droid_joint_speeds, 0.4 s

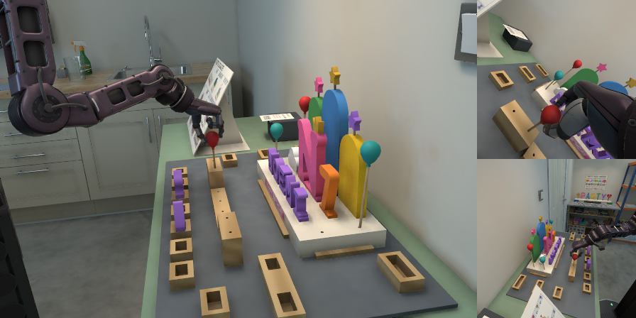R joints -12 16 -8 114 -7 -56 29, 417 -203 156, 18 -3 -98, 97 -18 18, 19, tips 13 15 104, 12 57 105, 6 37 55, -8 35 49, -18 34 44. Torso joints 929. Base. Camera -62 -1059 463, 51 79 -36, 83 -56 -6

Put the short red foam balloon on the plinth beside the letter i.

[0.05, 0.17, 0.14, 0.34, 0.27, -0.36, -0.08, 0.95, -0.002, 0.004, -0.001, 0.000, -0.004, -0.001, 0.000, 0.001, -0.006, 0.000, 0.002, -0.003, 0.000, 0.002, -0.002, 0.000, 0.000, 0.000, 0.000]
